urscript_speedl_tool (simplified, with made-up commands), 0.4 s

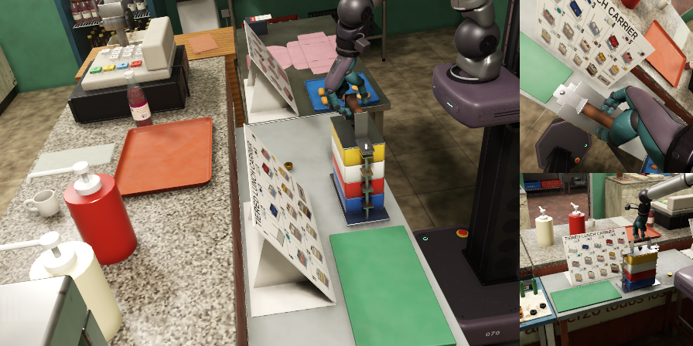R 165 577 1093, 45 89 4, -89 46 -6, 33, tips 15 22 124, 24 70 125, 7 70 125, -10 43 57, -22 41 52. Base. Camera 872, -7 56 82, 99 13 0

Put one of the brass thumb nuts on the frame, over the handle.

speedl(in_tool([-0.075, -0.064, -0.129, -0.15, -0.06, -0.22]), a=5)
rq_move(152)
set_thumb([0.000, 0.006, 0.001])
set_index([0.000, -0.004, 0.002])
set_middle([0.000, 0.000, 0.000])
set_ring([0.000, -0.007, 0.014])
set_little([0.002, -0.002, 0.012])
set_base([0.000, 0.000, 0.000])
